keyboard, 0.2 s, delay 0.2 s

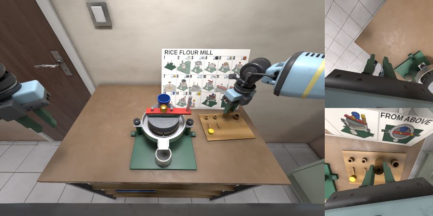R 317 411 369, -1 100 1, 94 0 33, 24. L -335 275 190, -1 100 0, 86 0 52, 24. Base. Head 0 47. Camera 477, 0 73 68, 100 0 0

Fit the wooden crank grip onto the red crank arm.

R> a27 r34 s11 q3 x4
